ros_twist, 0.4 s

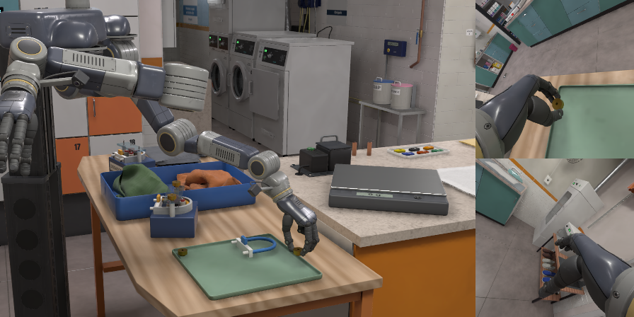R 83 -629 424, 0 -34 -94, 14 -93 34, 96, tips 15 -12 123, 21 106 124, 4 106 125, -13 107 122, -28 104 102. L 604 -118 64, 0 0 -100, -86 51 0, 20, tips 15 -29 124, 24 -64 125, 6 -63 125, -9 -40 59, -21 -40 54. Base. Camera 451 -1596 699, 0 97 -26, 100 1 1

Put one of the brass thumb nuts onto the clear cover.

right_twist: {linear: {x: 0.000, y: 0.000, z: 0.000}, angular: {x: 0.00, y: 0.00, z: 0.00}}
right_gripper: {position: 0.096}
right_thumb: {thumb_x: 0.000, thumb_y: 0.000, thumb_z: 0.000}
right_index: {index_x: 0.000, index_y: 0.000, index_z: 0.000}
right_middle: {middle_x: 0.000, middle_y: 0.000, middle_z: 0.000}
right_ring: {ring_x: 0.000, ring_y: 0.000, ring_z: 0.000}
right_little: {little_x: 0.000, little_y: 0.000, little_z: 0.000}
left_twist: {linear: {x: 0.003, y: 0.133, z: 0.237}, angular: {x: -0.16, y: -0.18, z: 0.49}}
left_gripper: {position: 0.004}
left_thumb: {thumb_x: 0.000, thumb_y: -0.009, thumb_z: -0.002}
left_index: {index_x: -0.001, index_y: 0.005, index_z: -0.002}
left_middle: {middle_x: 0.000, middle_y: 0.000, middle_z: 0.000}
left_ring: {ring_x: -0.002, ring_y: -0.003, ring_z: -0.005}
left_little: {little_x: -0.002, little_y: -0.004, little_z: -0.005}
cmd_vel: {linear: {x: 0.000, y: 0.000}, angular: {z: 0.000}}
